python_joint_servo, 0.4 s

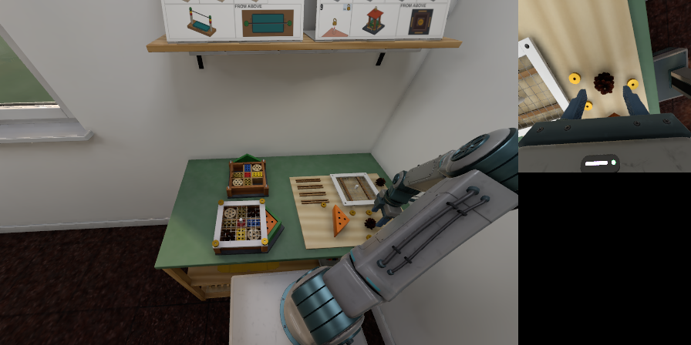R joints 67 40 20 108 -22 35 -108, 365 -387 89, 1 0 -100, -97 26 -1, 62. Torso joints 559. Base. Camera 4 144 772, 69 -5 -72, -7 -100 0
arm.servo_j([1.176, 0.705, 0.351, 1.883, -0.389, 0.617, -1.889])
arm.gripper.move(0.062)
torso.move(0.559)
base.move(0.000, 0.000, 0.000)

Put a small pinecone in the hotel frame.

arm.servo_j([1.168, 0.729, 0.342, 1.879, -0.389, 0.600, -1.870])
